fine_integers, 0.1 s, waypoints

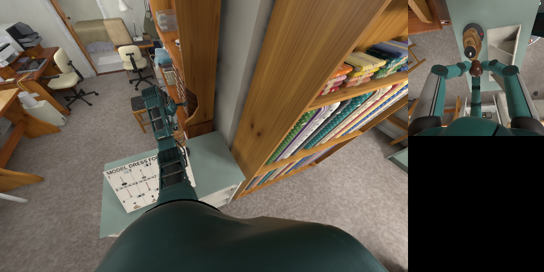R 644 -77 1129, 0 1 -100, -76 65 1, 22, tips 0 -20 152, 17 10 152, -16 10 152. Base. Head -24 52. Camera 99 -31 1682, 56 -25 -79, -41 -91 0
64422,-7665,112892,13136,-28534,-164,2210,0,-1952,15179,1687,974,15206,-1650,952,15238,0,0,0,-4212,9101

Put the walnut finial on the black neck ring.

64437,-7613,112901,13136,-28531,-161,805,0,-1087,14784,586,173,14605,-389,225,14549,-3,0,-1,-4181,9101
